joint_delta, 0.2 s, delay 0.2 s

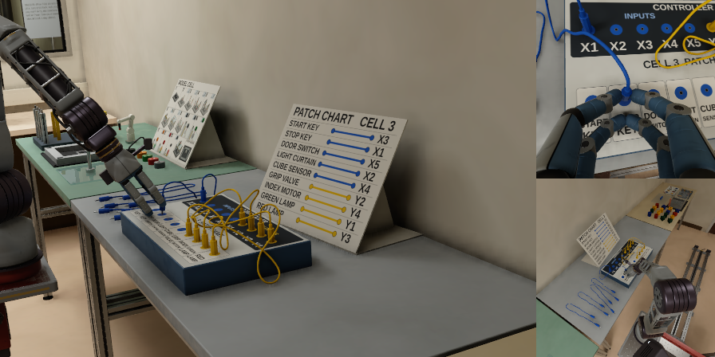R joints 51 -5 138 42 27 8, 638 -271 79, 50 -14 -86, -9 -99 11, 8, tips 19 -11 146, 18 13 147, -18 6 146, -18 -6 146. Torso joints 195. Base. Camera 219 -1824 510, 41 88 -23, 90 -43 -6

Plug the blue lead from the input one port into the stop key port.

R517519451441590544504t500498500i500502500m500502500r500498500
